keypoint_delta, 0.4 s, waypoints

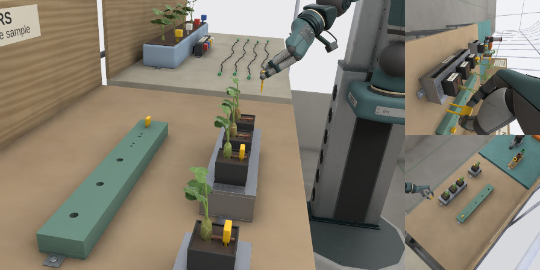R 154 208 818, -70 71 12, -18 -2 -98, 7, tips 16 30 124, 16 61 125, 7 44 62. Base. Camera 1199, 2 41 91, 100 -5 0

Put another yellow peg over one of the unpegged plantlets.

R500501499498499493500499507t501510497i501490497m500500500 B569500506
